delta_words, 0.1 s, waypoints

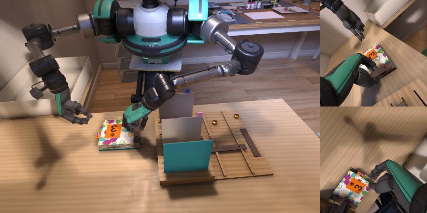R -287 477 521, 74 67 3, -67 74 -2, 11, tips 15 34 124, 23 60 125, 7 60 125, -10 40 66, -22 40 59. L -105 525 512, -1 100 1, 100 1 1, 18, tips 16 -30 124, 24 -63 125, 6 -63 125, -10 -43 55, -22 -42 51. Base. Camera 570, -2 64 77, 100 3 0

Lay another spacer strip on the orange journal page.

R right 0 tipaway 0 open 1t500500500i500500500m500500500r500500500l500500500 L right 0 open 3t500501500i500499500m500499500r500501501l500500500 B500500500
